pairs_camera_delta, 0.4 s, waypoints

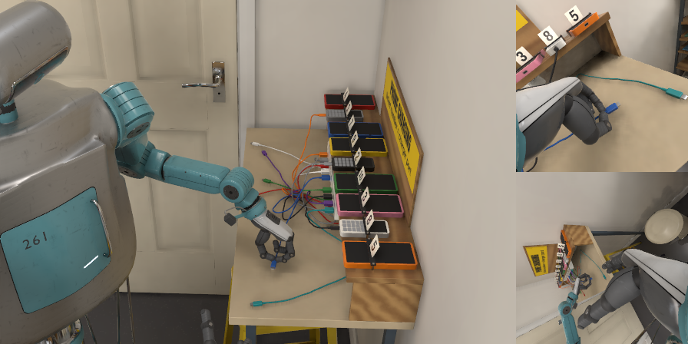R -58 289 1126, 8 -72 69, 58 60 55, 96, tips 15 -12 123, 21 106 124, 4 106 125. L 45 224 1537, -3 92 40, -99 -9 12, 0, tips 18 -37 106, 19 -52 108, 7 -44 68. Base. Camera 1072, 0 -83 -56

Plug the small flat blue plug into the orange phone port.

R: position x=+0 y=+0 z=+0 thumb thumb_x=+0 thumb_y=+0 thumb_z=+0 | L: position x=+0 y=+16 z=-44 rotation rx=-1.3 ry=-3.8 rz=-2.2 thumb thumb_x=+1 thumb_y=-6 thumb_z=-3 index index_x=+1 index_y=+5 index_z=-3 middle middle_x=+0 middle_y=+0 middle_z=-2 | base forward=+0 left=+0 turn_left=+0.0
